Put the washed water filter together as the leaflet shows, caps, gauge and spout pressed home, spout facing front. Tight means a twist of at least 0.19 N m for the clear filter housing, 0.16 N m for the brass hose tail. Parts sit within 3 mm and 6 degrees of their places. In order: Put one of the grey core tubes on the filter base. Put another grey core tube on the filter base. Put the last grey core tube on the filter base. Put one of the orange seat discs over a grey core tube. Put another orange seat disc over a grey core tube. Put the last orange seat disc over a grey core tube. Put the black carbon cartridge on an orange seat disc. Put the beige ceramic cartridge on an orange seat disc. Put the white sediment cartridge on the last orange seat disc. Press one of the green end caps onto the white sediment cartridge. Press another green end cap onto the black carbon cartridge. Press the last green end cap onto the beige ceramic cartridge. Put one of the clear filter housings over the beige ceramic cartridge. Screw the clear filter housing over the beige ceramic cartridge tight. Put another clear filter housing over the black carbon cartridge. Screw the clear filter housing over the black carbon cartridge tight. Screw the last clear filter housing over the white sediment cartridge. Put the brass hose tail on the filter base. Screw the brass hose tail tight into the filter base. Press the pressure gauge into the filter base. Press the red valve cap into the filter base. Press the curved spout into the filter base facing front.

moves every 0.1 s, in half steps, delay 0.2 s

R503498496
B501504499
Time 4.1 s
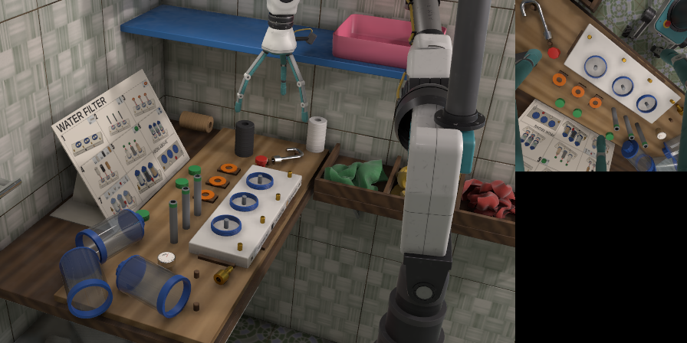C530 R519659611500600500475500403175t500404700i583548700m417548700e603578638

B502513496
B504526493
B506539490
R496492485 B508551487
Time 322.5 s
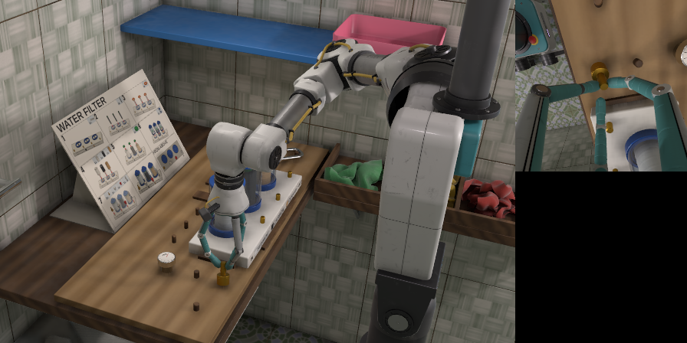C530 R493714521500600500454500589017t500492699i514508701m481510700e555621585

R502500498500502500500t500499500i500500501
Ri501501500m499501500
Rt500498499i502502500m498501500
Rt500490500i504503499m495503500
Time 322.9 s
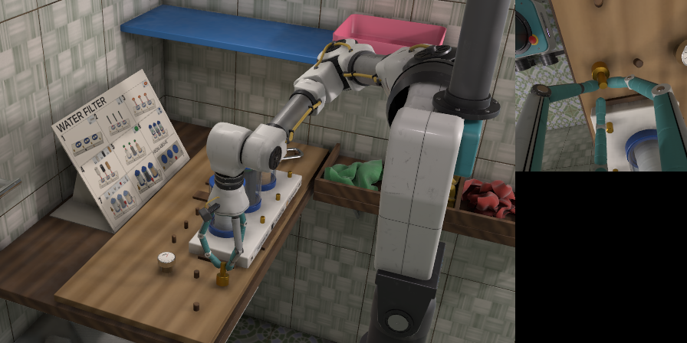C530 R493714521500600500455500589018t500491700i514507701m481510700e555621585

Ri503502499m498502499
Rm500500499
Rt500498500i500500499m503499499
R497498492500492500500i499499499m504498500
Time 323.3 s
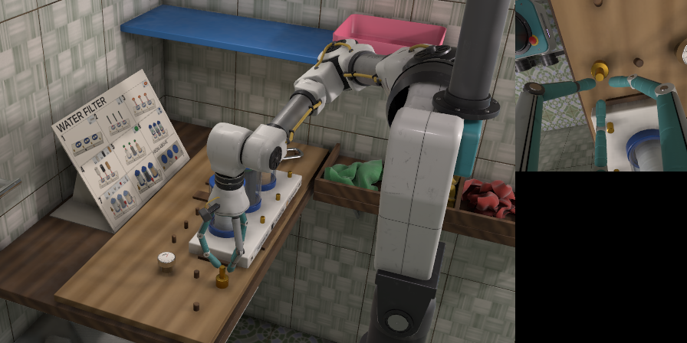C530 R493714521500600500455500589030t500482699i517510700m478513700e555621585

R492500483502480500500i499499500m504498500
R490502474502470500500m499500500
R488502472502468500500t500505499i494497499m504497499
R491500477500474500500t500501500i499500500m502499500
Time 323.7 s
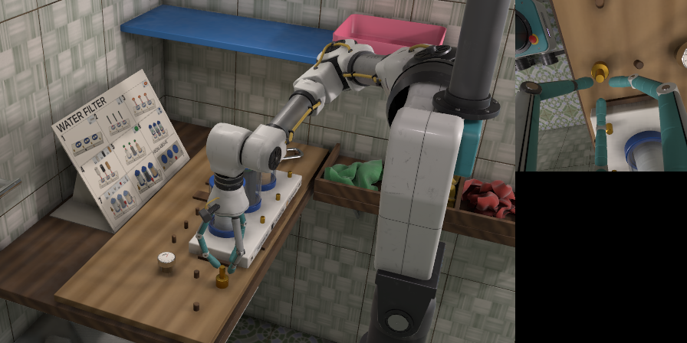C530 R492714520500600500449500586027t500481699i517509699m482510699e552622584

R496500485500484500500t500503499i495498498m506497499
Rt500498501i503502501m500500501
hold
R500498498t500498501m498501501
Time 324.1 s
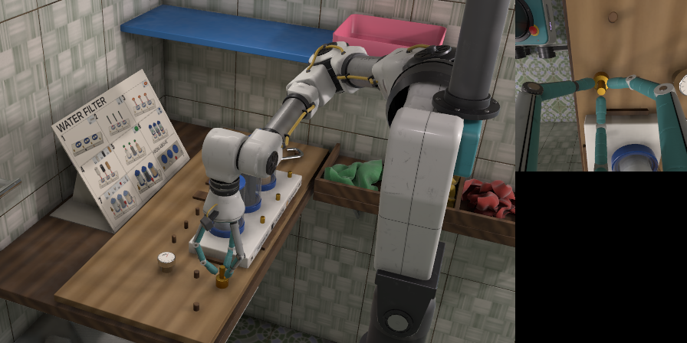C530 R491715517500600500438500578019t500483699i513508698m485508699e550622583

hold
Rt500503500i497498500m503499500
Rt500505500i495497500m505497500
Rt500505500
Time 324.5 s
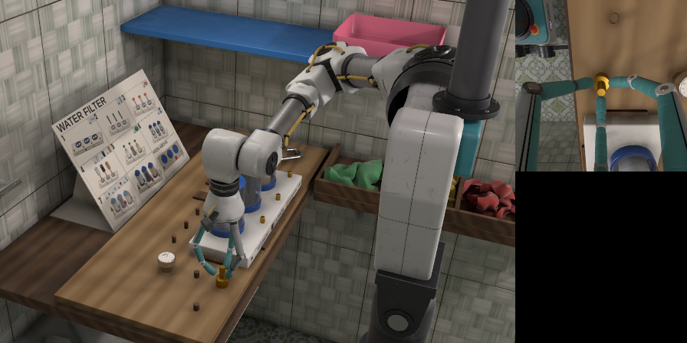C530 R491715517500600500437500578023t500482700i516509700m484509700e550622583

Rt500505500i495497500m505497500
Rt500505500i495497500m505497500
Rt500505500i495497500m505497500
Rt500503499i496497498m504498498
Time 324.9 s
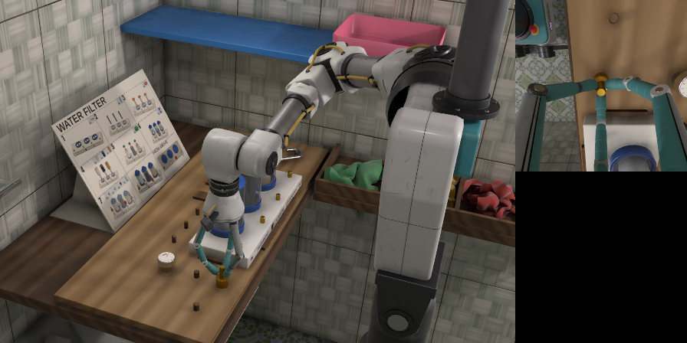C530 R491715517500600500437500578010t500489700i510506700m490506700e550622583

Rt500508496i489493494m511494494
Rt500514494i482489491m518490491
Rt500515494i480489491m520489491
R501494496
R501476496
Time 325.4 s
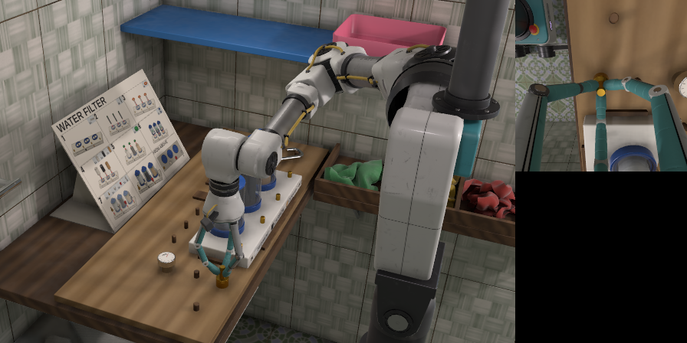C530 R491715517500600500437500578007t500490699i509505699m491505699e550622583

R500456498e504470511
R501444506m519488492e510464514
R501442520
R503444547
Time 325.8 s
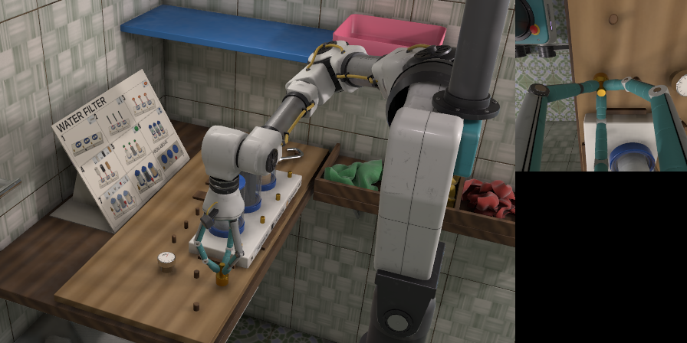C530 R491711517500600500437500578007t500490699i509505699m491505699e550619584

R509444574
R527454593
R541468593
R548490572
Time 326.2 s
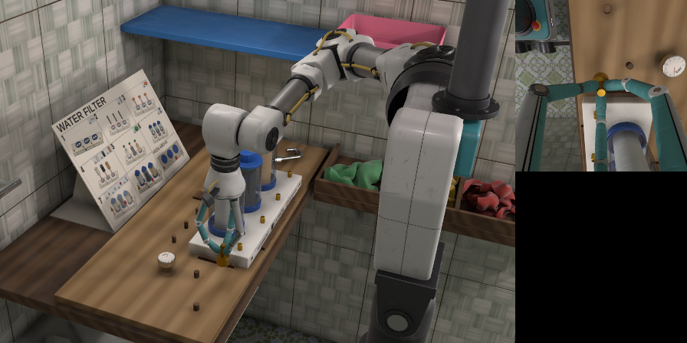C530 R491702525500600500437500578007t500490699i509505699m491505699e559612588

R542504545
R529510520
R517508507
R510504501
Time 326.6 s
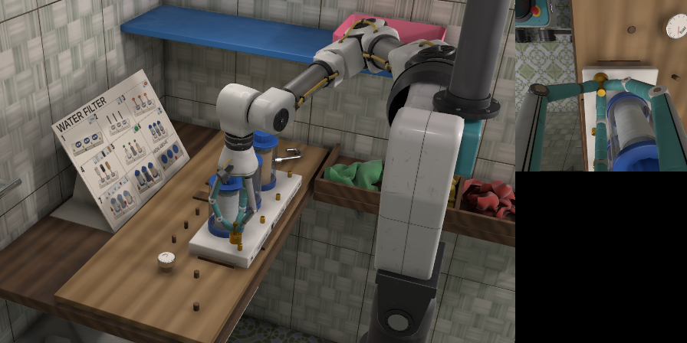C530 R499700538500600500437500578007t500490699i508505699m491505699e571610591

hold
hold
hold
hold
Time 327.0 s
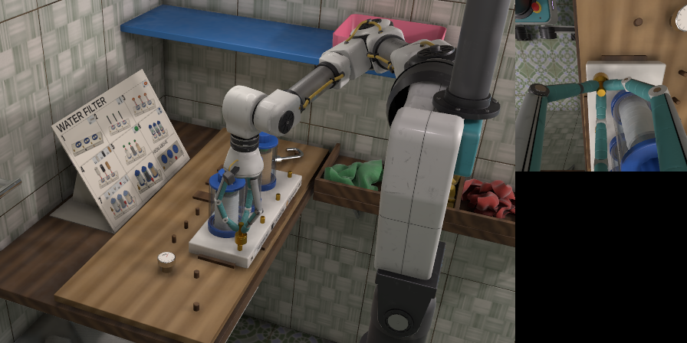C530 R500701538500600500437500578007t500490699i508505699m491505699e572610591

R499498496506500501500
R497500493510500501500i480491491m519488491
R497502493
R499506494
R502508498
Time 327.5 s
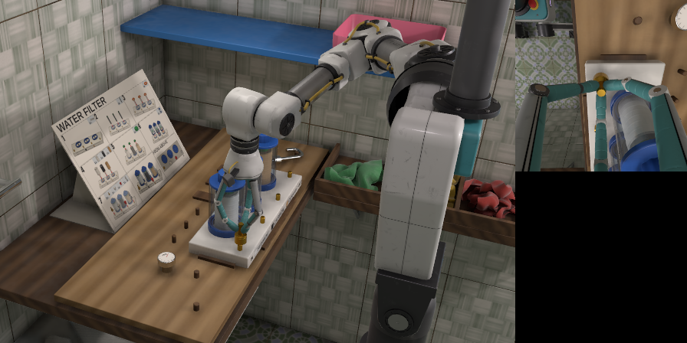C530 R500702538500600504437497578007t500490699i508505699m491505699e570611591

R503510496
R503512496
R501512496
R500512498e502498500
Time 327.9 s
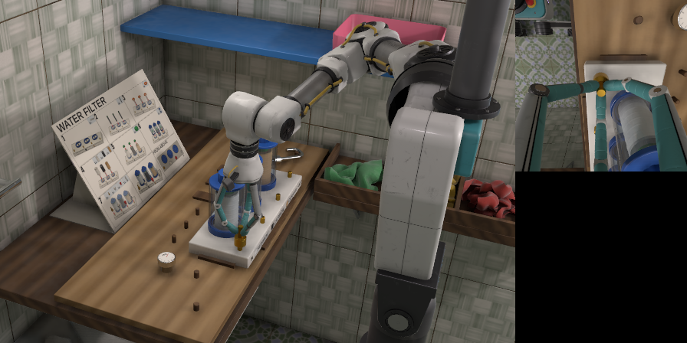C530 R500704538500600504437496578007t500490699i508505699m491505699e570612590

R500508498
R500504498
hold
hold
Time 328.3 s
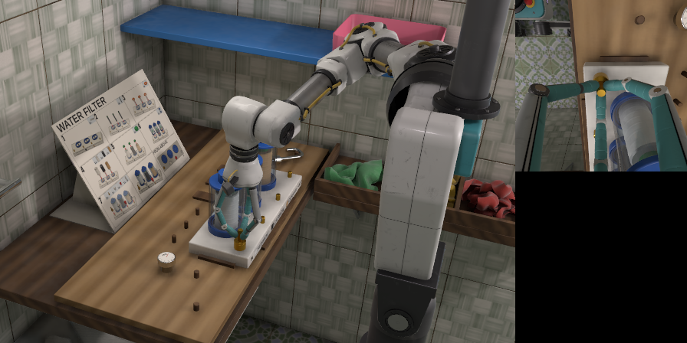C530 R500706538500600504437496578007t500490699i508505699m491505699e569612590

R501500496502548502500
R501502496501596504500t500513495i481490492m520489491
R501502496499634506500e508510499
R500500498499636506500
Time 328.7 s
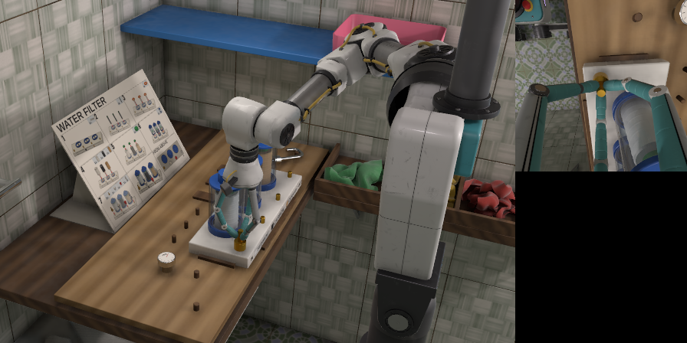C530 R500706538500600505456495590007t500491698i508505699m491505699e569613590

R500500498499600504500
R501500496500554502500
hold
hold
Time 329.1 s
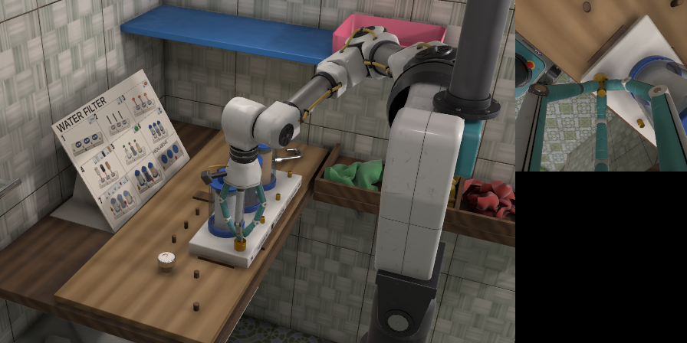C530 R500706538500600505517496598007t500491698i509505699m491506699e570614590

hold
hold
R500496498
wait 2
Rt500512496i479491491m519487491
R501500496t500507498i487494495m512492495
R501500496500502500500t500501499i498499499m502499499
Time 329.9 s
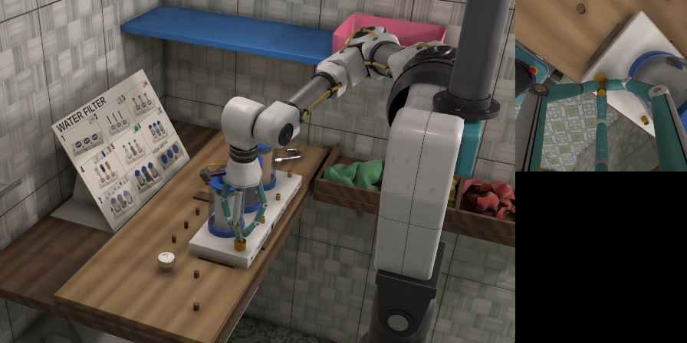C530 R500706538500600504519496598007t500491698i509505699m491506699e570614590

R503502496t500499500i501500500m500501500
Rt500499500i501501500m499501500
R502494498502496500500t500498500i501501500m499501500
R502472498502492500500t500497500i502501500m498501500
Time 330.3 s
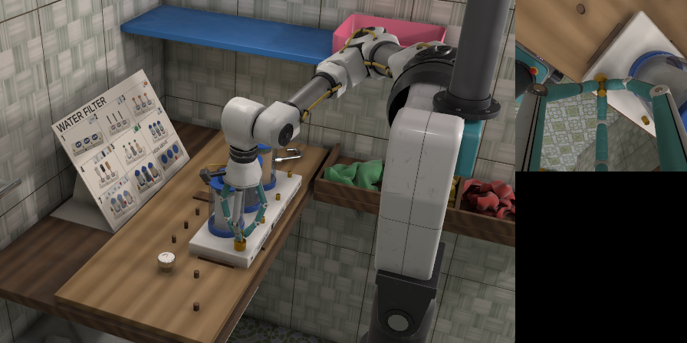C530 R500706538500600504520496598011t500489699i511506700m490507700e570615590

R501458496502476500500t500495500i504503500m496502500
R499458496502452498500i504502500m496501500
R499472494503426494500t500497501
R497480493503410492500i501500500
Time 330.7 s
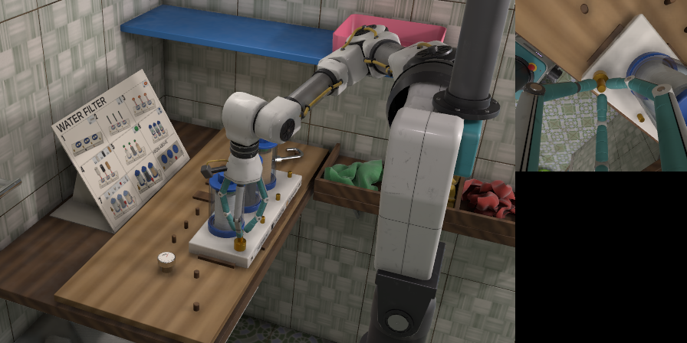C530 R500701538499600505508495600019t500484699i514509700m486509700e570613590

R495484491503402492500e486484500
R496486489503400492500
R496488489503400490500
R496488489503400490500
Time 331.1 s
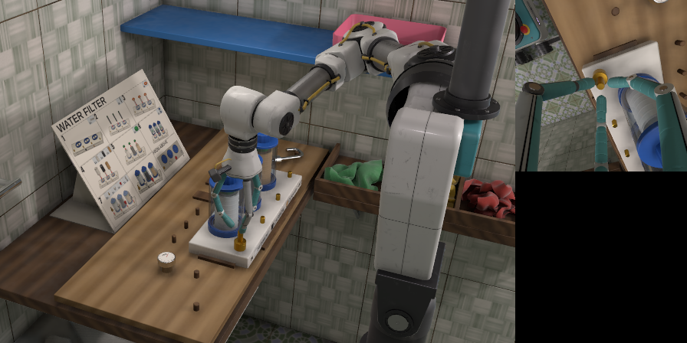C530 R499699537500600507454494589021t500483700i515509700m485509700e567611590

R494488489503400490500
R492490487503400490500e478488497
R492492485504400488500e478488499
R492492487504400488500e476486497
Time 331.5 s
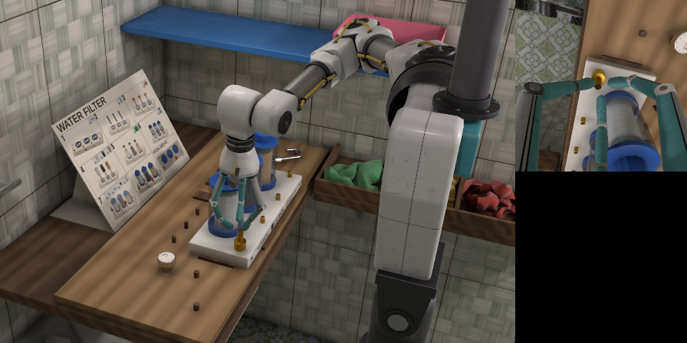C530 R498697536501600509412496548021t500483700i515509700m485509700e563610590

R492492487502400488500
R492492487502400488500
R492492485502400486500
R492492485502400486500
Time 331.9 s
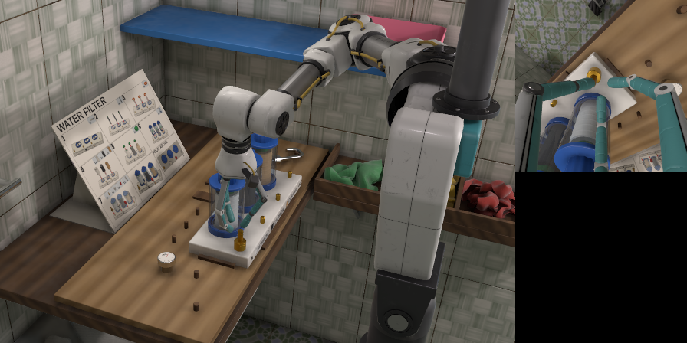C530 R497696534502599512400503491021t500483700i515509700m485509700e559608589

R492492485502402486500e477486495
R492494485502402484500e476482497
R494494487502402484500
R495492493500400484500
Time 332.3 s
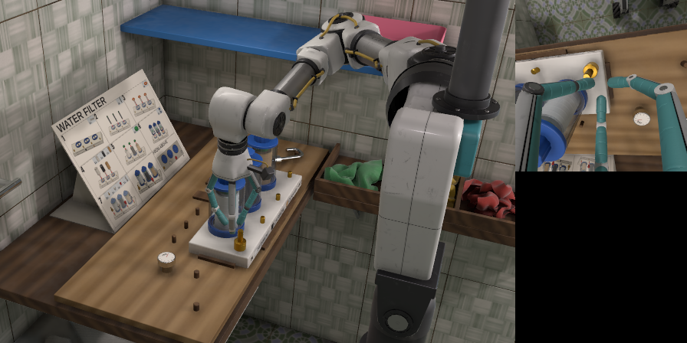C530 R495695532502599514422511438021t500483700i515509700m485509700e554606588

R502492498500400484500
R506492503501400482500
R511496506501402482500e504482503
R509498507501402482500
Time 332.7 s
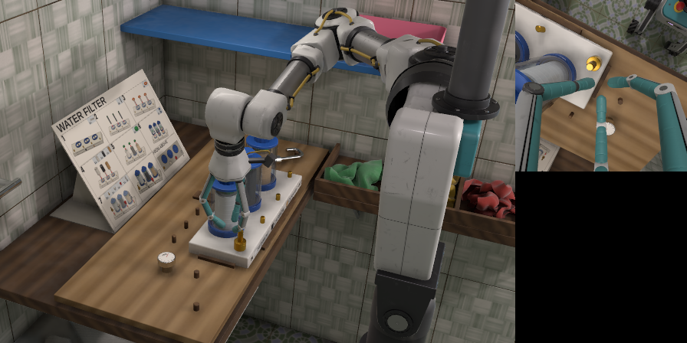C530 R495694532503599516471516406021t500483700i515509700m485509700e551604587

R511498508501402482500
R511498508501402480500
R511500508501402480500
R509502507499402478500
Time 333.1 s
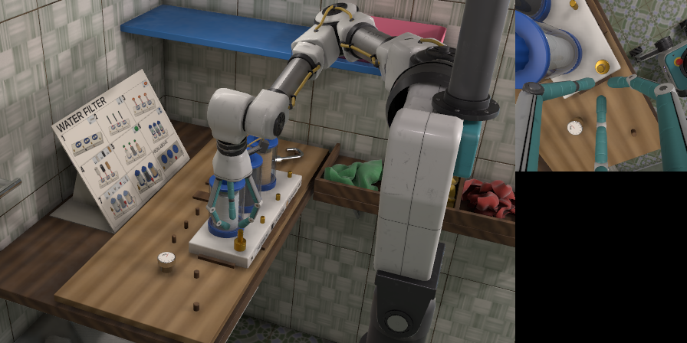C530 R496694534504598518529516406021t500483700i515509700m485509700e551601588

R509502507499400478500e506486503
R509502507499402478500e504482503
R509504505499402478500
R509506505499402478500
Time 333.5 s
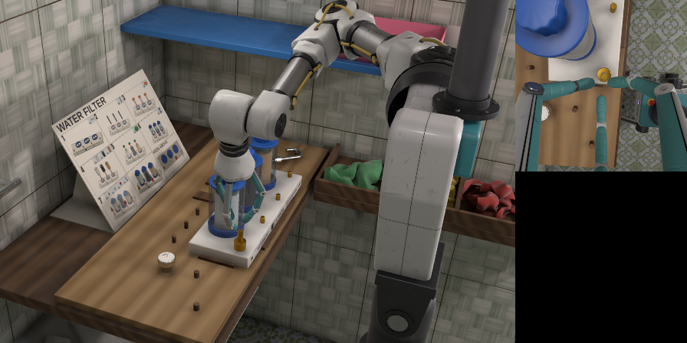C530 R498695536505598521578509438021t500483700i515509700m485509700e551599587

R507506505497402477500
R507508505498402475500
R506510503498404475500
R504514501499408478500e492494497
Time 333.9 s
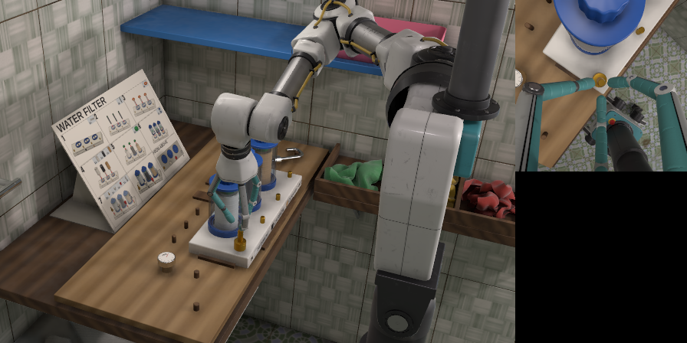C530 R499696537506597523599496490021t500483700i515509700m485509700e550597587

R504524501499424482500e492496497
R502540498500452488500
R502548498499478494500
R503536496
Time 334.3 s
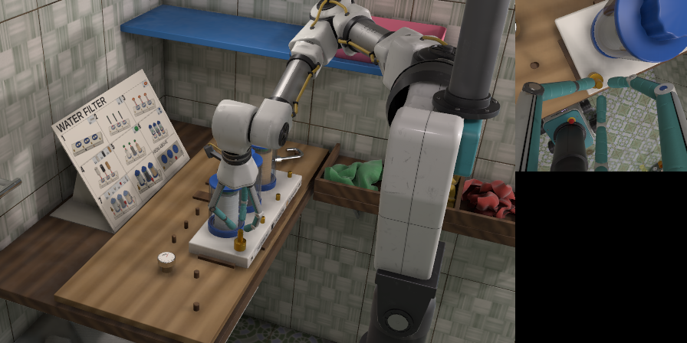C530 R500700538506597525592485536021t500483700i515509700m485509700e548597586

R502518498
hold
hold
hold
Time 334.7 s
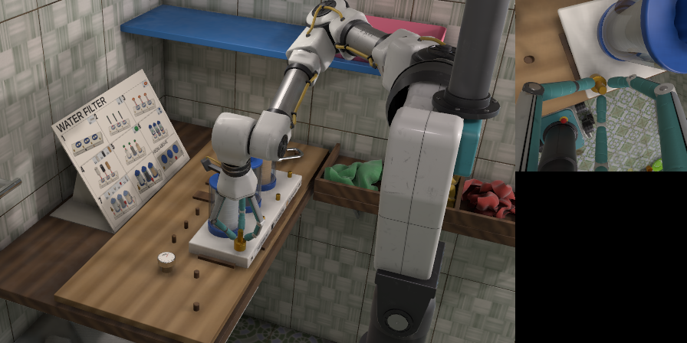C530 R500705538507597525591484538021t500483700i515509700m485509700e547600586

Rt500505500i495497500m504497500
hold
Rt500505500i495497500m504497500
Rt500505500i495497500m505497500
Rt500501500i499499500
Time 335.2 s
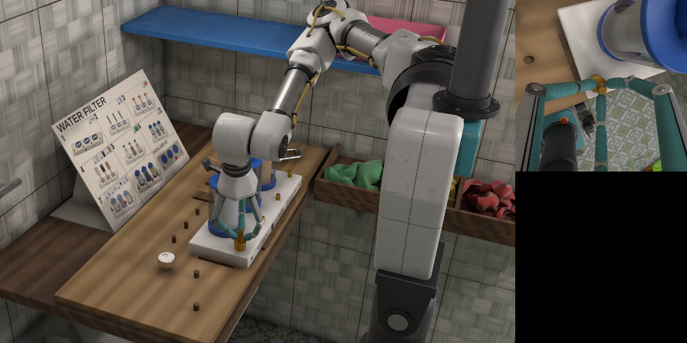C530 R500706538507597525591484538013t500487700i511506700m489506700e547600586

Rt500502499i498499499m501500499
Rt500507497i491495496m507496497
Rt500513495i484491493m514492494
Rt500517494i479488491m519489492
Rt500516494m519489491
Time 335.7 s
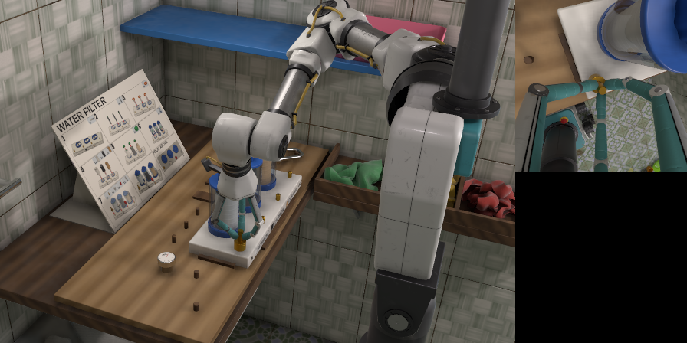C530 R500706538507597525591484538008t500490699i509506700m492505699e547600586

R501496496501516504500
R501496496506560515500i481488491
R501496496508604527500m518489492
R500496498509632534500
R500496498509642538500e521526505
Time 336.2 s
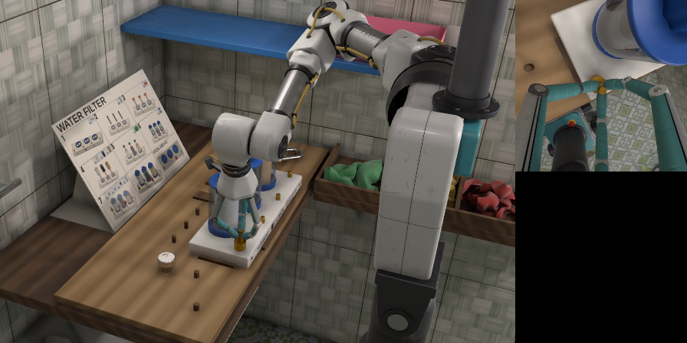C530 R500706538507597525599490512007t500490699i510505700m493506699e548602586

R502496498511644538500i479490491m515487493
R502496498511646538500
R502496498511646538500i478491491m514486493e518524503
R502496498511646538500
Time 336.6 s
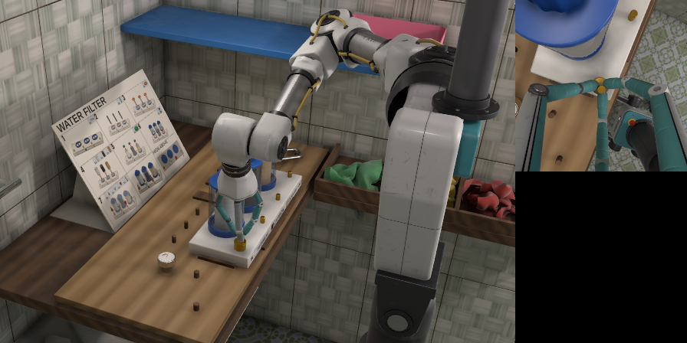C530 R500706538506597525575512434007t500489699i510504700m493506699e550606587

R502496498511644538500
R502496498511644538500i479493491m514486492
R502496498511644536500e516522502
R502496498511646536500
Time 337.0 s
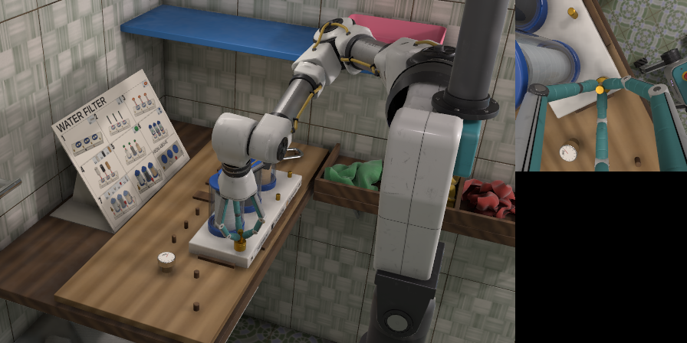C530 R500706538506597525496525403007t500489699i509504699m493506699e553611587

R502496498511646538500
R500496498511646538500i482492493m516485491e516522500
R502496498511644538500
R500496498511644538500
